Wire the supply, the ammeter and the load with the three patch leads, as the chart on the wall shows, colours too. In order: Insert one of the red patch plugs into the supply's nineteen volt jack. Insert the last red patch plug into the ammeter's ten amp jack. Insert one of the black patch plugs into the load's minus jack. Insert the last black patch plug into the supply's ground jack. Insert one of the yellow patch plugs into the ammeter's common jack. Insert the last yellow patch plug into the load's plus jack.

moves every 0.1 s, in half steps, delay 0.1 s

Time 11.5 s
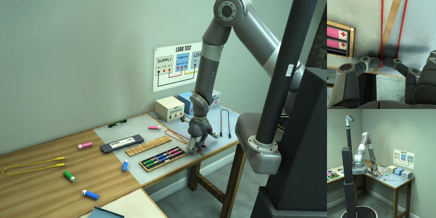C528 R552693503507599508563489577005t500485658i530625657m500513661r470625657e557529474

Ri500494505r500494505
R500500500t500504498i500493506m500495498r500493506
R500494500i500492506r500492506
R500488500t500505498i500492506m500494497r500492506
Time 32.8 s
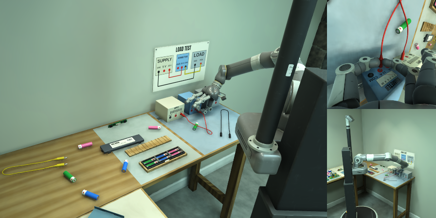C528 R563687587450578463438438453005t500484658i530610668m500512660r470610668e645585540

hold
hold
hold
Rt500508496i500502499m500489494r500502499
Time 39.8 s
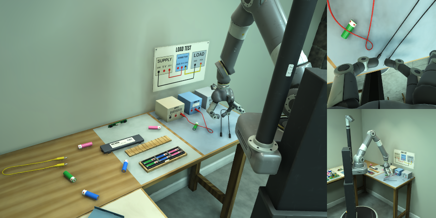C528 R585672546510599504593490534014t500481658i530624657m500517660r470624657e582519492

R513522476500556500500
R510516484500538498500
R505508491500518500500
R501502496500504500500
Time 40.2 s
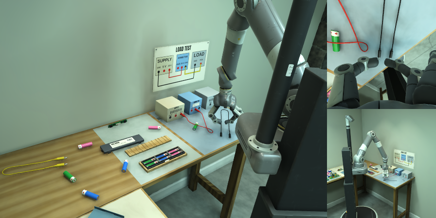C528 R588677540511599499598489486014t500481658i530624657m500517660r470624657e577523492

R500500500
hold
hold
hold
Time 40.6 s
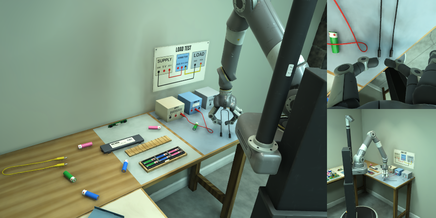C528 R588678539511599498598489481014t500481658i530624657m500517660r470624657e577523492

hold
R500518500
R500536500
R500548500
R502550500
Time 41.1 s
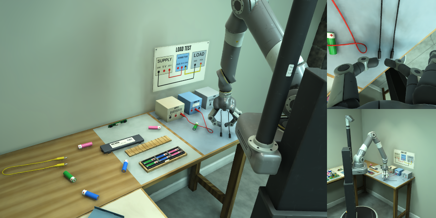C528 R588681539511599498598489481014t500481658i530624657m500517660r470624657e576525495

R502546500
R500538500
R498520500
hold
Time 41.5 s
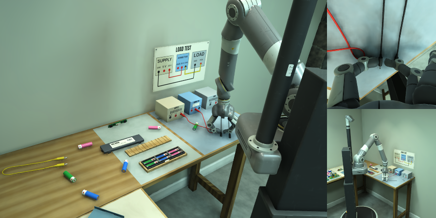C528 R589691539511599498598489481014t500481658i530624657m500517660r470624657e574532502

hold
Rt500504500m500496500
Rt500505500m500495500
Rt500505500
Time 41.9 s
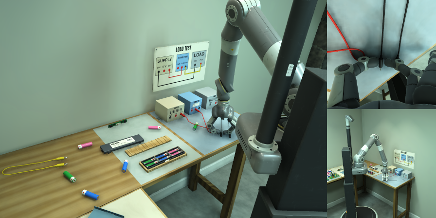C528 R588693539511599498598489481013t500481658i530624657m500517660r470624657e574533503

Rt500504500m500495500
Rt500504500m500495500
Rt500500499m500498499
Rt500501498i500497503m500496497r500497503
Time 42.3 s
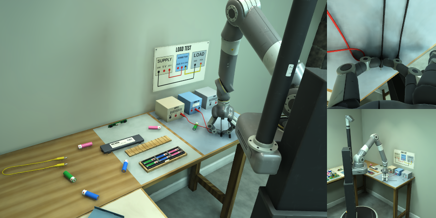C528 R588693539511599498598489481005t500485659i530624657m500513661r470624657e574533503

Rt500503497i500493506m500493495r500493506
Rt500504497i500493506
R500496500t500506497i500492506m500492496r500492506
R500490500i500492506r500492506
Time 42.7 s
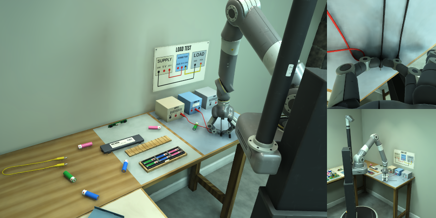C528 R588693539511599498598489481005t500484658i530621660m500512660r470620661e574533503

R500482500i500492506r500492506
R502476500i500492505r500492505
R502472500i500492505r500492505
R500472500i500492505r500492505
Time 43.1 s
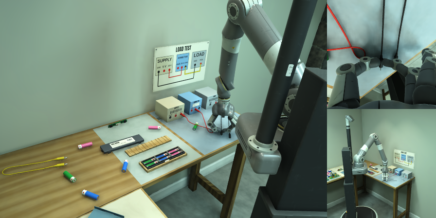C528 R588690539511599498598489481004t500485658i530612667m500512660r470611667e575530500

R500484500i500492505r500492505
R500494500i500492504r500492504
hold
hold
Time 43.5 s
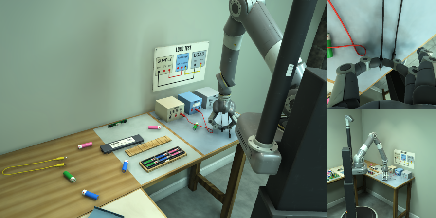C528 R588685539511599498598489481004t500485658i530601674m500512660r470601674e575528498

R500492502500488500500t500505497i500496502m500493496r500496501
R501482506500472500500t500504497m500494497r500497501
R501472508500456500500i500498501m500495498r500499501
R501464510500444500500t500503498i500502499r500503499
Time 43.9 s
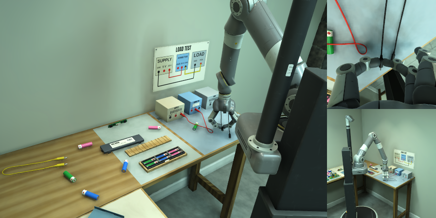C528 R588684540511599499599489488004t500485658i530596676m500512660r470596676e577526497

R502460512500438500500i500505497m500496498r500505498
R500458514500436500500i500507496r500506497
R500458514500434500500i500507496r500507496
R502458514500434500500i500507497r500506496
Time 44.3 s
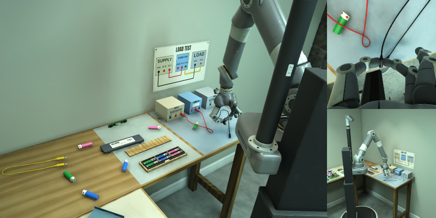C528 R588675543510599504592489537005t500485658i530599674m500512661r470599674e584519493

R502458512498436500500t500502499i500506497r500506497
R502458512498436498500i500504498r500505498
R500458514500434500500i500503498r500504498
R500460516500436500500
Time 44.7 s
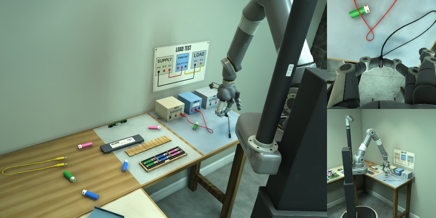C528 R589665546507599508562489578005t500485658i530607670m500512660r470607670e594512489

R503466520500436500500m500497498r500502499
R503478524500434500500i500502499r500501499
R505496534500434500500r500501499
R506512542500436500500r500501499
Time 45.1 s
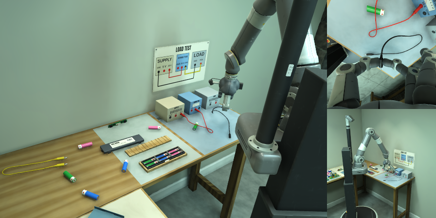C528 R589658550502599511515489598005t500485658i530609669m500512660r470610669e604509487

R504520546504436501500
R505524548506436503500
R507524548509436505500
R507526548511436507500
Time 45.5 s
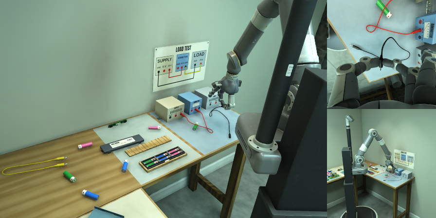C528 R590662560495599513466487593005t500485658i530610668m500512660r470611668e612513497

R507526548509434507500
R507524550509434509500
R507526550508436511500
R509526549506436511500
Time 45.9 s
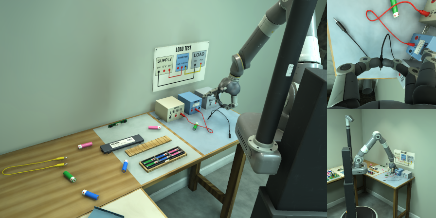C528 R591667570485598514430480568005t500485658i530610668m500512660r470611668e627520508

R507526550506436511500e604574548
R507526550504436514500e597584545
R507524550502436514500e581592545
R505526552502436514500
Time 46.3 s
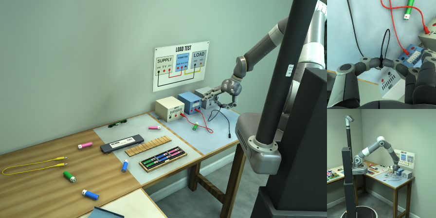C528 R592673582470595506407470519005t500485658i530610668m500512660r470611668e648536519

R505526552500438516500
R507526548497440521500
R506522542493448523500
R503520536489458524500
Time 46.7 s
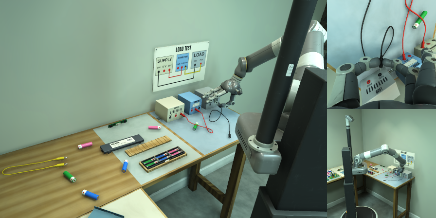C528 R593678592461592490411460479005t500485658i530610668m500512660r470611668e659560529

R500518530489464524500
R498518529489472520500
R494516527490478516500
R487518526493486509500
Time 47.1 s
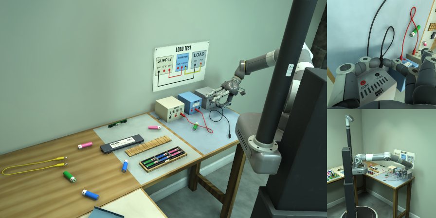C528 R594682600450580467432441457005t500485658i530610668m500512660r470611668e654583537

R485518522499494504500
R490512514500498500500
hold
hold
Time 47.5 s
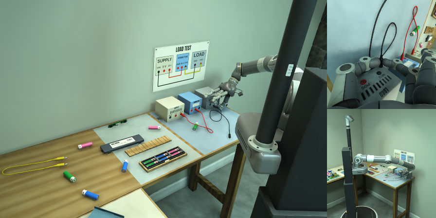C528 R592686604449577461439436454005t500485658i530610668m500512660r470611668e644595541

hold
hold
hold
hold
R497502505
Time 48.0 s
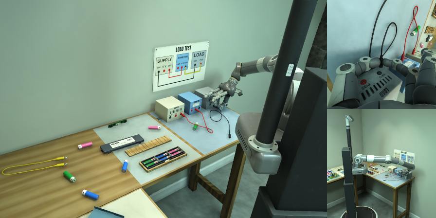C528 R592686604449577462438436454005t500485658i530610668m500512660r470611668e643595541

R493504509
R491506511
R493504509
R495502507
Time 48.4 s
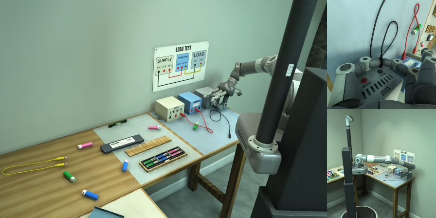C528 R590686606449577462438436454005t500485658i530610668m500512660r470611668e640598541

R495500507
R495500505
R497500505
hold
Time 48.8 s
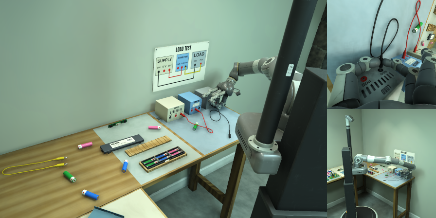C528 R589687607449577462438436454005t500485658i530610668m500512660r470611668e637600542

hold
hold
Rt500508495i500501499m500488494
Rt500516490i500499500m500476485r500499500
Rt500523483i500497502m500466473r500495503
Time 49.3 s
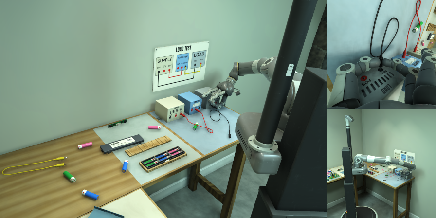C528 R589687608449577462438436454004t500485658i530610668m500512660r470611668e637601542

Rt500524481i500493504m500465470r500492505
Rt500526481i500492505m500464470r500492505
R500502502t500527479i500492504m500465473r500492505
R498502502500500500500t500523484i500493504m500470478r500492505
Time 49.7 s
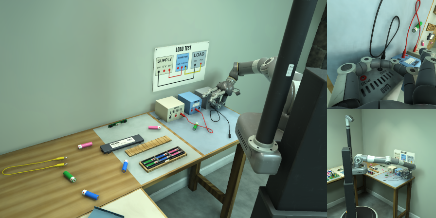C528 R589686608449577462438436454000t500488657i530606671m500505655r470608670e637600542

R497502505i500494503
R497502505i500495502
R496502503500500498500t500523483m500469476
Ri500498501r500494503
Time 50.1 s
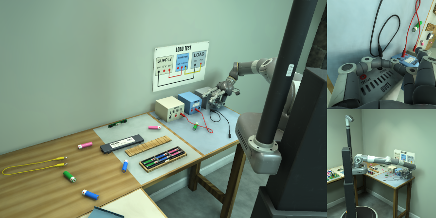C528 R589686608448576462439436454000t500489657i530597675m500506656r470606671e635602542

R500504500t500522483i500498501m500470476r500494503
R500500500500500500500t500518486i500491504m500474481r500492505
Rt500515488m500479485r500492505
Rt500511491i500491503m500484489r500492505
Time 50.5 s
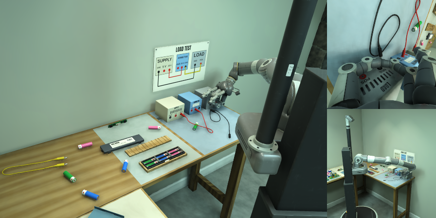C528 R588686608448576461439435453000t500489657i530595676m500506657r470606671e635602542

Rt500507493i500491503m500489493r500491505
Rt500504496i500491503m500495497
R502498500t500502496i500495502m500498498r500494503
R512486500501498496500t500498498i500512496m500504501r500502499
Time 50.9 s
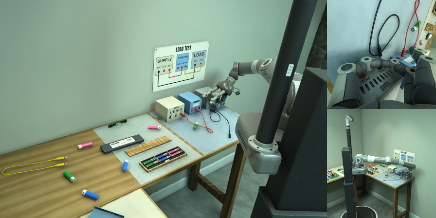C528 R588686608448576461440435453000t500488657i530582681m500505656r470604673e635602542

R518478499505496493500t500492500i500525489m500512504r500510494
R511478494512492488500t500486501i500531485m500519505r500520486
R500482488518488483500t500489502i500534479m500515504
R492488485523484479500t500493501m500508501r500512490
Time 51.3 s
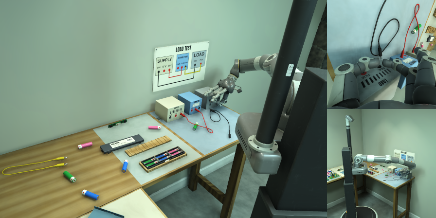C528 R591682608453580463438440448010t500481657i530601673m500515659r470611668e640594542

R490492483529482476500t500498500m500501500
R487492482531480477500t500501500r500504496
R489492481529480480500i500502498m500498500r500505496
R490494483530480482500
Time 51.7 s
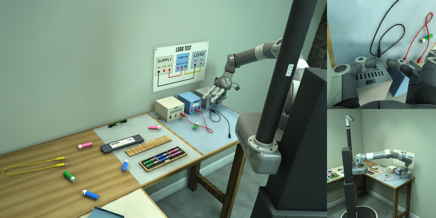C528 R589681605472593476439464430024t500475657i530623659m500522660r470620661e643574539

R490496485528482484500t500502500i500502498
R492496487522486487500i500503497m500499500r500501499
R495498491515490492500
Rt500501500m500499500
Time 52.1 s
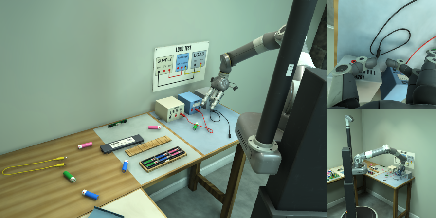C528 R588680602486599494446487417021t500477658i530622659m500521660r470625657e641559535

R500500500
Rt500501500m500499500
hold
hold
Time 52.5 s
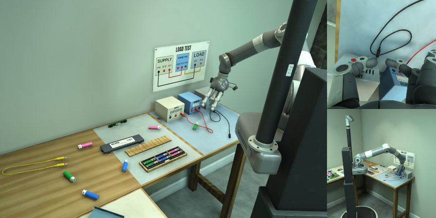C528 R587680601488599496447490416019t500478658i530622659m500520660r470625657e641558534

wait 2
R500516502500502502500
R501532504503502504500
R503544504503502504500
R502544502
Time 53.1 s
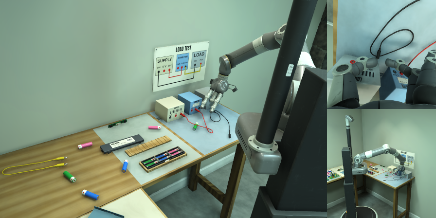C528 R587683602486599497447490416019t500478658i530622659m500520660r470625657e641560535

R500542500500502502500
R500534500
R500520500
hold
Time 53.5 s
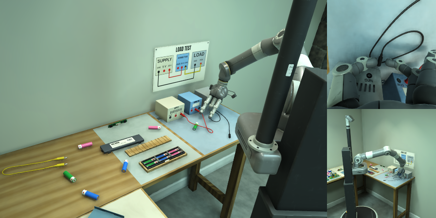C528 R587693602485599497446489417019t500478658i530622659m500520660r470625657e641566537

hold
Rt500503500i500502498m500496500
Rt500504500m500495500
hold
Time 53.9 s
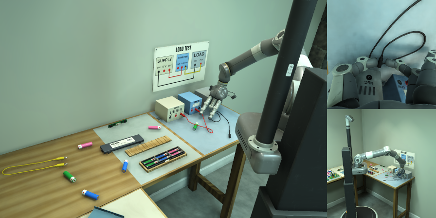C528 R587693602485599497446490417018t500478658i530622659m500519660r470625657e641566537

Rt500504500m500495500
Rt500504500m500495500
Rm500495500
Rt500499500m500495500
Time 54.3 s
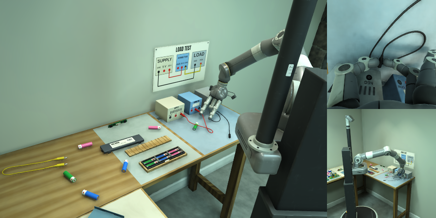C528 R587693602485599497446489417007t500483658i530621660m500513660r470625657e641566537

Rt500501499m500497499r500499501
Rt500503498i500500499m500494497r500496504
Rt500505498i500496504m500493496r500493506
Rt500506498i500493506m500492496r500492507
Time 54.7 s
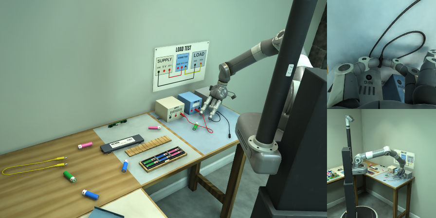C528 R587693602485599497446489417006t500482658i530621660m500511660r470624657e641566537

R502496500i500493505r500490508
R502490500i500493505r500492506
R500482502t500506497i500493505r500492506
R500476502i500493505
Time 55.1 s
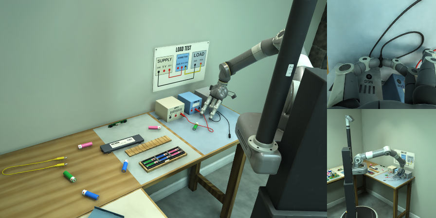C528 R587692602485599497446489417004t500484658i530612667m500511660r470615665e642566537

R500472500
R500472500i500498501m500491495r500497502
R500482500
hold
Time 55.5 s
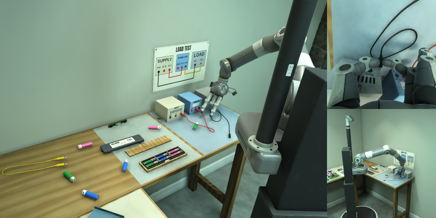C528 R588686602485599498446490417004t500484658i530606672m500511660r470609670e642562535

Ri500498501
Ri500496502r500499500
hold
Ri500496502r500498501
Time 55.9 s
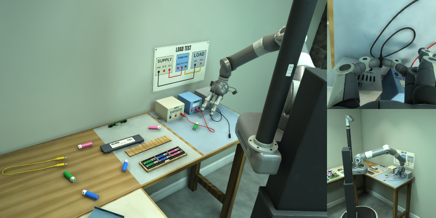C528 R587686602485599497446489417004t500484658i530604672m500511660r470607671e642561535

Rt500505497i500496502m500492496r500495503
R502498502494500503500t500504498i500496502m500493497r500494503
R502498502485502506500m500494497r500496502
R504498501475504510500i500499500m500495497
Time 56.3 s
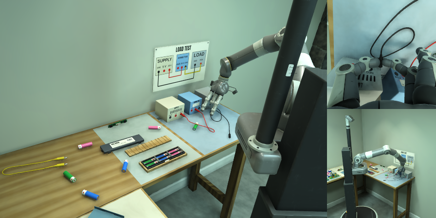C528 R588685602483598494446486417004t500484658i530599675m500511661r470602673e642562535

R505496503469504512500t500503498i500501499r500499500
R506496503468504515500i500504498r500501499
R506498503466504517500i500506497m500496498r500503498
R508496501466508517500i500506497r500505497
